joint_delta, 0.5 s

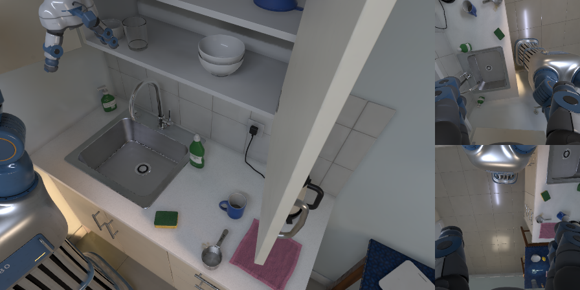R joints -58 23 -6 62 -10 111 -40, 304 60 769, 0 0 -100, 0 100 0, 115, tips 0 -72 116, 15 70 117, -15 70 117. L joints 62 -15 36 70 -10 113 59, 246 373 791, 0 0 -100, 0 -100 0, 115, tips 0 72 116, 15 -71 117, -15 -71 117. Torso joints 500. Camera 806 100 1112, -38 56 -74, 79 60 5

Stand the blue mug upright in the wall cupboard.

R500499500501500500500500 L501500502499500501500500 T466
